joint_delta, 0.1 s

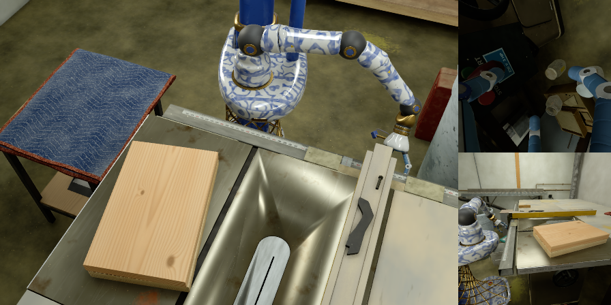R joints -81 77 -8 59 -40 59 -6, 342 517 700, 62 -23 -75, -21 88 -44, 101, tips 0 -56 147, 52 30 147, -51 30 147. Torso joints 490. Camera 1386 57 2110, -61 -7 -79, -9 100 -2

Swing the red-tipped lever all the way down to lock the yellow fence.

R503477500536495467505506t500492500i500500500m500500500
